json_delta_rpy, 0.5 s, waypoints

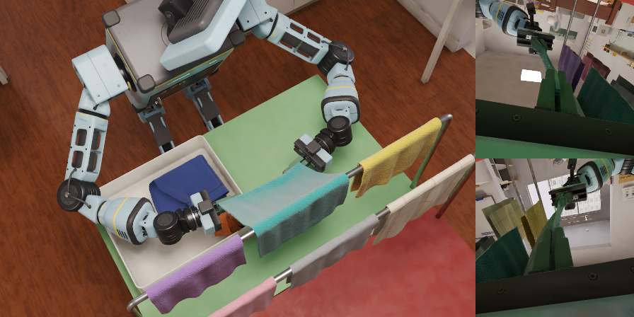R 572 -87 1003, 14 99 -2, -99 14 0, 4. L 578 77 997, 16 -99 -2, 99 16 0, 3. Base. Camera 1142 -367 2372, -43 22 -87, 52 85 -4

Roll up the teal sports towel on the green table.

{"right": {"position": {"x": -50.7, "y": -2.4, "z": 57.6}, "rotation": {"roll": 0.4, "pitch": -0.2, "yaw": 6.1}}, "left": {"position": {"x": -50.5, "y": 2.9, "z": 59.8}, "rotation": {"roll": -0.6, "pitch": 0.0, "yaw": -6.5}}, "base": {"forward": 0.0, "left": -0.4, "turn_left": 0.0}}
